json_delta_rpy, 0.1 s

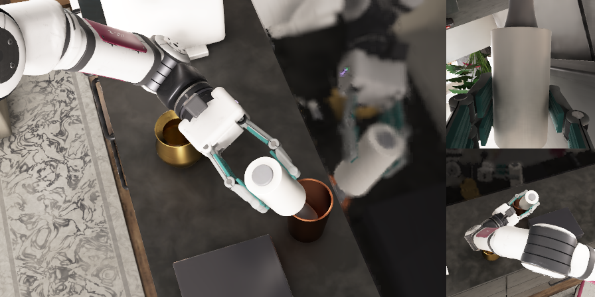R 804 -198 181, -39 -92 -6, 85 -38 37, 50. Camera 378 -400 1052, 44 28 -86, 47 -88 -5

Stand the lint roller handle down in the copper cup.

{"arm": {"position": {"x": 0.5, "y": -0.8, "z": -2.0}, "rotation": {"roll": 0.4, "pitch": -0.4, "yaw": 0.1}, "grip": 0.34}}
